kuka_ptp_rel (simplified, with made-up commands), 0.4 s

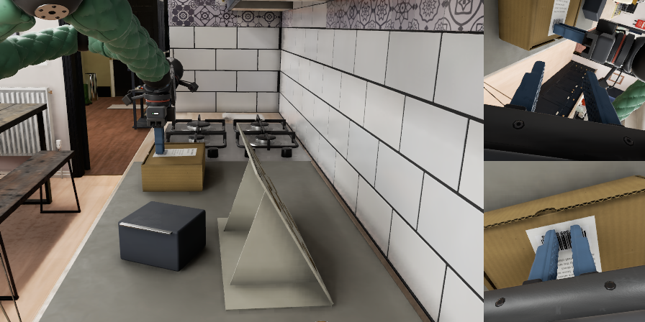R joints 114 21 -116 110 -74 68 -98, 667 52 89, 1 -1 -100, 1 100 -1, 16. L joints 118 69 -125 116 -17 46 6, 662 237 181, -1 -91 -41, -1 -41 91, 44. Torso joints 655. Base. Camera 826 -1185 414, 5 96 -28, 100 -5 1

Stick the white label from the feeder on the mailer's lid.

R: PTP_REL {A1 1.36, A2 0.75, A3 1.48, A4 0.13, A5 1.63, A6 1.80, A7 -0.62}
L: PTP_REL {A1 0.13, A2 0.11, A3 -0.02, A4 0.16, A5 -0.09, A6 -0.04, A7 0.09}
